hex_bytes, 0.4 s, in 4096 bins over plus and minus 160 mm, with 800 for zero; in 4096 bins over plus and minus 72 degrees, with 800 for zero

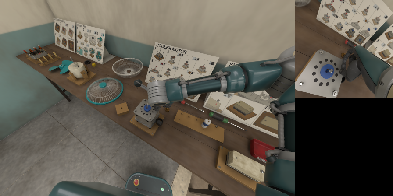R 59 449 314, -13 99 -3, 59 10 80, 0, tips 18 36 105, 20 55 107, 7 45 62, -11 43 56, -22 41 51. Base. Camera 563, 0 76 65, 100 0 0

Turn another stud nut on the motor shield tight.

8008008007FF7FC76BFFF7EA7568597F489D86E800800800800800800800800800800800800
